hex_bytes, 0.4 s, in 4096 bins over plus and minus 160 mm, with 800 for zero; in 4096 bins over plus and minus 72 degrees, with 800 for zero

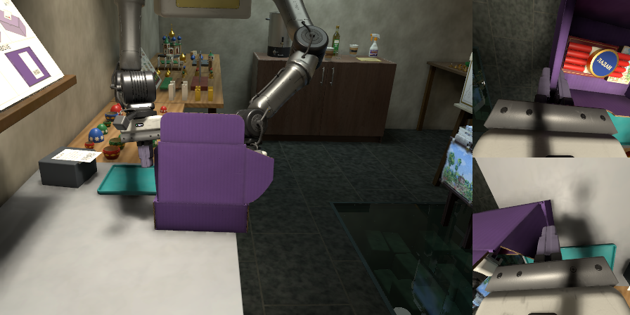R -195 369 843, 13 95 -30, -99 14 0, 0. L 42 464 894, 0 94 -34, -100 0 1, 9. Base. Camera 1340, 1 38 92, 100 -4 0

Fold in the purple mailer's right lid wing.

88B5C882C7A88627E0FFF800800800800800800FFC800800800
